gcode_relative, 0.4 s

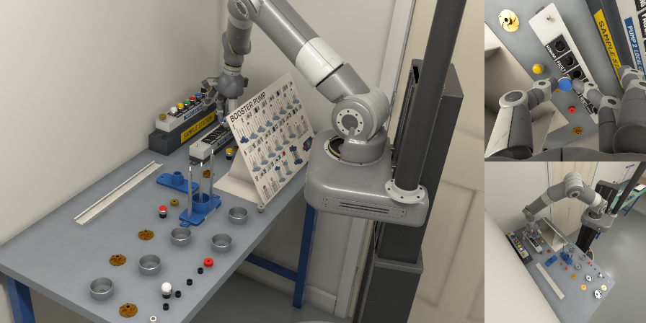R 482 -431 980, 11 3 -99, 59 -80 4, 22, tips 0 -24 175, 30 97 175, 0 21 178, -30 99 175. Base. Camera 140 1292 1903, 13 -84 -53, -98 -19 6

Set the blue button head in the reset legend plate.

G91 G1 X-4.6 Y-81.2 Z-4.8 A-0.1 B0.0 C-12.9 S7.8
M100 (index) 0.0 -1.1 0.2
M100 (ring) 0.0 -2.1 0.6
